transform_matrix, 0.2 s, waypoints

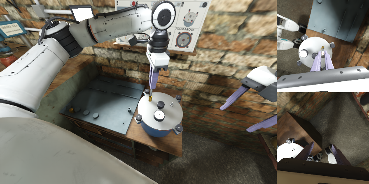R 440 -216 268, 0 0 -100, -66 -75 0, 80. L 472 113 270, 0 0 -100, 84 54 0, 14. Base. Head 25 46. Camera 143 34 565, 63 29 -72, 42 -91 0
right matrix: 0.749 -0.662 0.000 0.440 -0.662 -0.749 -0.003 -0.216 0.002 0.002 -1.000 0.268; gripper: 0.080
left matrix: -0.544 0.839 0.004 0.472 0.839 0.544 -0.004 0.113 -0.005 0.001 -1.000 0.270; gripper: 0.014
base: 0.000 0.000 0.000
head: 0.436 0.805

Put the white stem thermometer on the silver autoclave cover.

right matrix: 0.750 -0.661 0.000 0.440 -0.661 -0.750 -0.003 -0.216 0.002 0.002 -1.000 0.268
left matrix: -0.544 0.839 0.004 0.472 0.839 0.544 -0.004 0.113 -0.005 0.001 -1.000 0.265; gripper: 0.007
